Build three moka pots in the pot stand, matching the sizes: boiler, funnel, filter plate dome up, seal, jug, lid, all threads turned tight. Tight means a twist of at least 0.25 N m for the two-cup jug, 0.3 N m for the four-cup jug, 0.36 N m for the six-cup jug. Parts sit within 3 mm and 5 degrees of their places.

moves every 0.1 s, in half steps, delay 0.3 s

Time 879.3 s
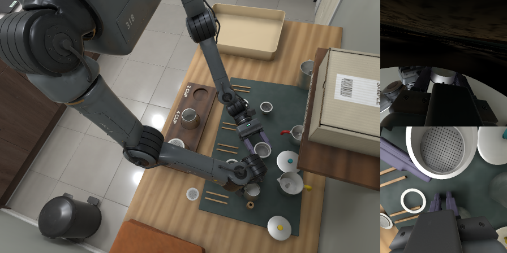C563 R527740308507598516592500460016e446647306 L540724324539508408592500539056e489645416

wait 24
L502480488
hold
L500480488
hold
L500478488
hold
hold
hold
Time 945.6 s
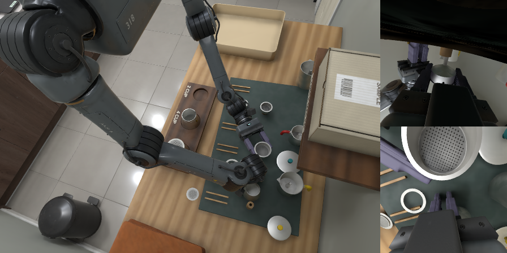C563 R527740308507598516592500460016e446647306 L540722324539508408592500539056e489646419

hold
hold
hold
hold
hold
hold
hold
hold
hold
hold
hold
hold
hold
hold
hold
hold
hold
L500480490
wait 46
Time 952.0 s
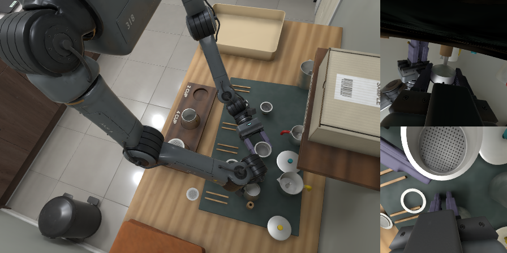C563 R527740308507598516592500460016e446647306 L540722324539508408592500539056e489646420

hold
hold
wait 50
L498482490
hold
hold
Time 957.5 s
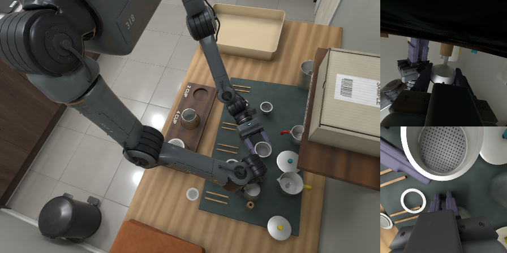C563 R527740308507598516592500460016e446647306 L540722324539507408592500539056e489646420

L498480490
hold
hold
hold
hold
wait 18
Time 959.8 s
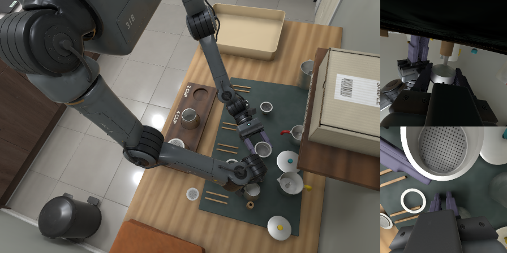C563 R527740308507598516592500460016e446647306 L540722324539508408592500539056e489646420

hold
hold
hold
hold
hold
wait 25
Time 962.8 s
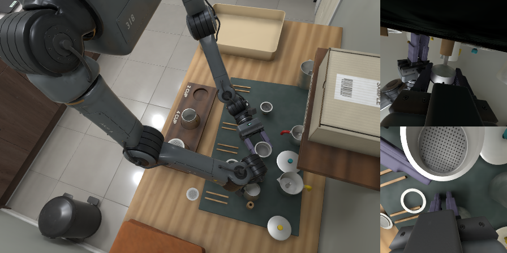C563 R527740308507598516592500460016e446647306 L540722324538508408592500539056e489646420

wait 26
L497482492
hold
hold
hold
hold
hold
hold
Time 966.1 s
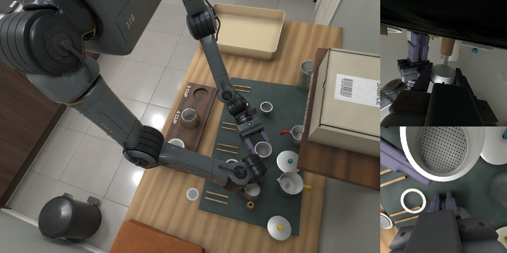C563 R527740308507598516592500460016e446647306 L540722324538508408592500539056e489646421

hold
hold
hold
hold
hold
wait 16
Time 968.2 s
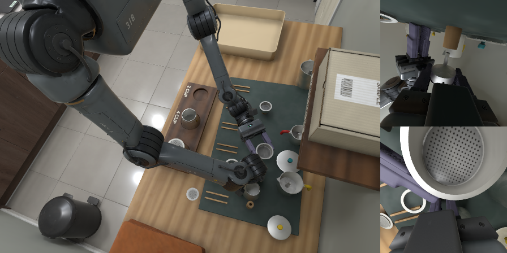C563 R527740308507598516592500461016e446647306 L540717320537504407593500537056e490646420

hold
hold
hold
hold
hold
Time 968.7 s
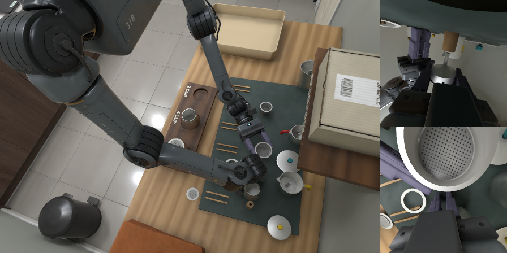C563 R527740308507598516592500461016e446647306 L540719322537505407593500537056e489646421

hold
hold
L500500502
hold
hold
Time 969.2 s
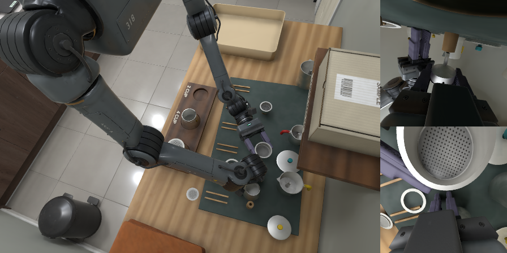C563 R527740308507598516592500461016e446647306 L540719322537505407593500537056e489646421

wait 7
R494504503 L500490502
R494486501 L499478506
R497460494 L491480522
R500436490500504500540 L486488537
R497418494497514505540 L482494548
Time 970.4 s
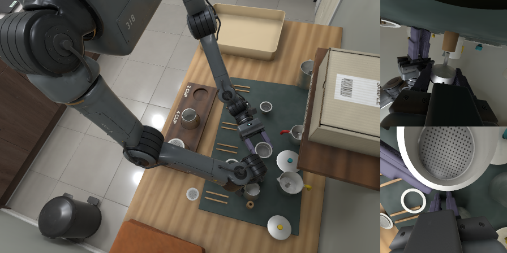C563 R527740308507598517592501461017e446647306 L540718322537505407593500537056e490647423

R497406505493526507540 L480498550
R499400518489538510540 L485500545
R502402534488548512540 L489500532
R513432567490556512531 L495500517
R524468597491558510500 L499500504
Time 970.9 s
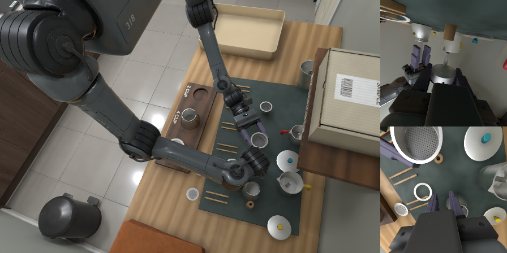C563 R526721307506599514587502451035e442649314 L536715332537505407593500537056e488648440

R530488607491554506500
R527498599493548505500
R518500572496536503500
R513500544498522500500
R508500521498510500500
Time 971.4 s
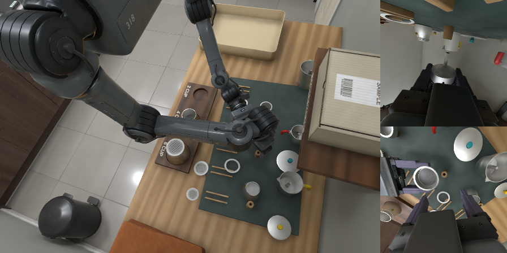C563 R531706327501600502553501415081e443649325 L535715337537505407593500537056e487648444

hold
hold
R498502500502500500500
hold
R500500500
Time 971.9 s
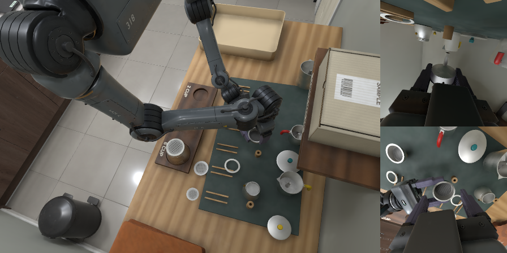C563 R534706338500600499535499406081e446648325 L535715337537505407593500537056e487648444

hold
hold
R502506500502500502500
R502512498505500503500
R502516498507500503500
R502518500507500503500
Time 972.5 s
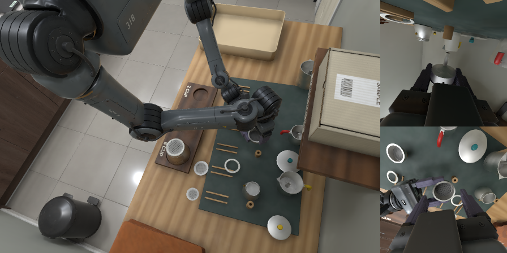C563 R534706338500600501535501406081e446648326 L535715337537505407593500537056e487648444

R502518500
R502516500
R500512500
R500508500500500500479
hold
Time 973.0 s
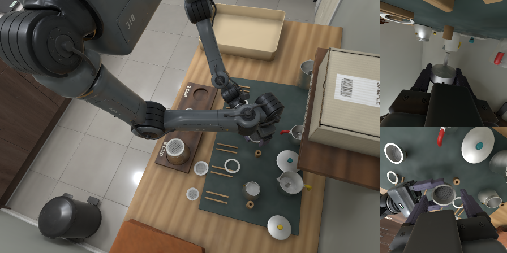C563 R534711338497600505535506406081e448648327 L535715337537505407593500537056e487648444

hold
hold
hold
hold
hold
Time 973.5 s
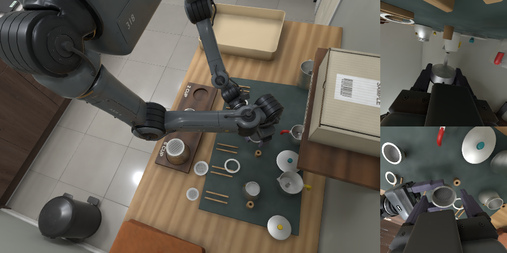C563 R534712338497600505535506406080e448648326 L535715337537505407593500537056e487648444

hold
R500500500500500500497
hold
hold
hold
L500500500500500500520
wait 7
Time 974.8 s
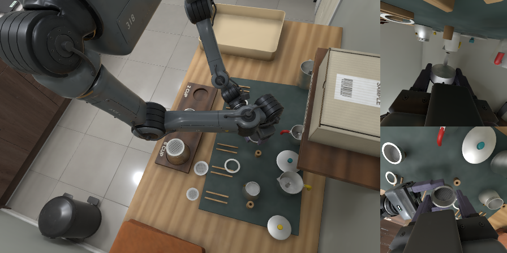C563 R534712338497600505535506407062e448648326 L535715336537505407593500537071e487648444

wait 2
L497500509
L491502522
L485504541e500496535
L477504559
L478502561
L484502547
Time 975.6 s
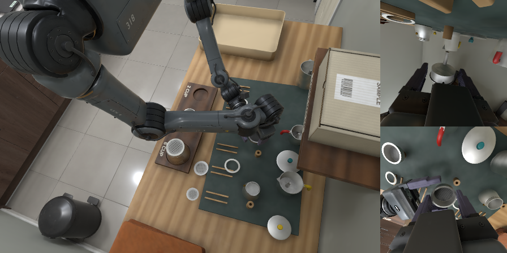C563 R534712338497600505535506407062e448648326 L534715339537505407593500537076e487648446

L490500528
hold
hold
hold
hold
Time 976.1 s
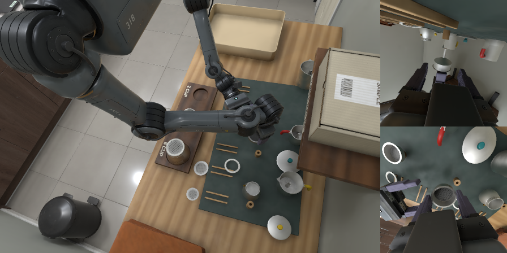C563 R534712338497600505535506407062e448648326 L529716352537505407593500537076e485647457

L511494514499498506500
L526486532498494514500
L548478557497486531500
R498500502 L566472570494478550500
R485498509500504500500 L577474560489466569500
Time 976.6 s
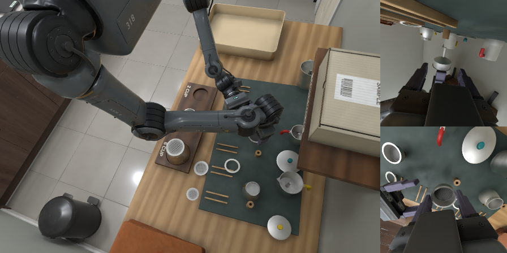C563 R534712338497600505535506407062e448648326 L530715353538505408593502538076e485646459

R468494515500510500500 L576482542486454584500
R440488526498518500500 L563490528480446586500
R419484540496524501500 L555494527478442585500
R405484548496528501500 L543500527475440581500
R401482549498532500500 L536502531473438580500e461510486
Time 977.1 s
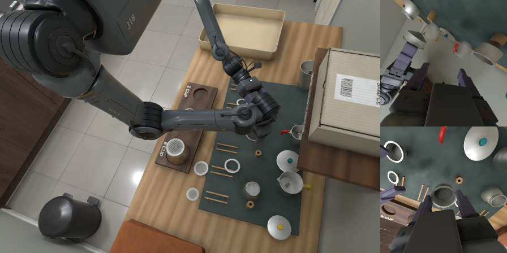C563 R529711341498600505530505405062e440649327 L549709368556527421558556560076e482641474

R399480551498532500500 L524502533472436578500e461512482
R399482551498532500500 L515504540474432575500
R401482551498530500500 L505504544476428573500
R401482551498530500500 L495504545477426571500
R399484551498532500500 L486502549479422566500
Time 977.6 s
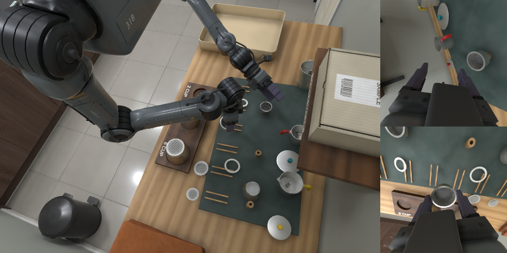C563 R505706353499600503505503400062e420650326 L559709376563554444475582552076e474643472

R403494549498530498500 L476500553480418562500e441518437
R419528540498524498500 L463498557484416560500e434516422
R442558528498520500500 L451494561489416559500e437510413
R472560517 L440490567493414556500
R491544508 L433486570497412553500
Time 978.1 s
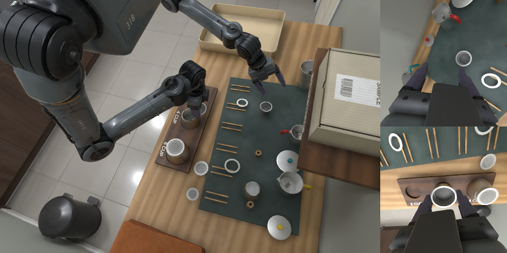C563 R478702367500600500475501403062e407648310 L557709389548583471413548490076e461647461

R498524502 L431484570504414548500
L434482564509420543500
L449486547509440531500
L468490528507464519500
L486496512504484510500
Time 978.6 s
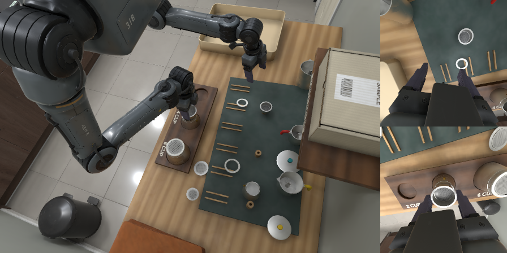C563 R469715371500600499467499406062e410647304 L538706409512599494444502417076e447648445

R502500500500502500500
hold
hold
L500500500
hold
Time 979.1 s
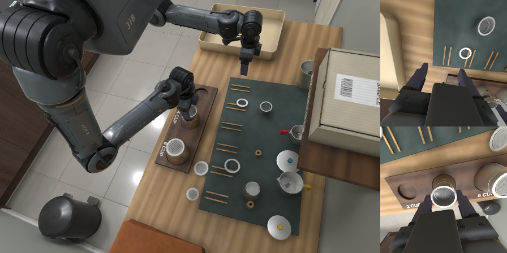C563 R470715371500600500466500406062e410647304 L532704415500600500466500406076e448648447

R498498500
R490498504500498500500
R485500505
R490504502
R496510501
R500518500 L500500500
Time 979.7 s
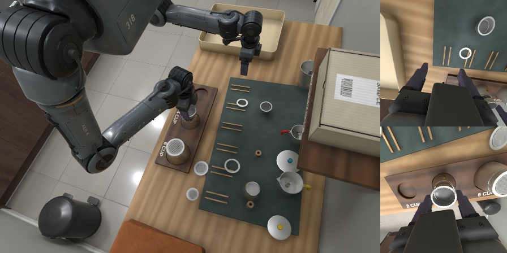C563 R468714372500600500467500406062e410647303 L532704415500600500465500406076e448648447

R500526500
R500530500
R500528500
R500520500
R500510500
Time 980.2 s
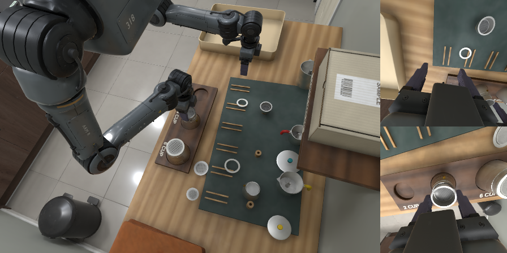C563 R467719372500600499467500406062e411647303 L532704415500600500465500406076e448648447

R500504500
hold
hold
hold
R500500500500500502512
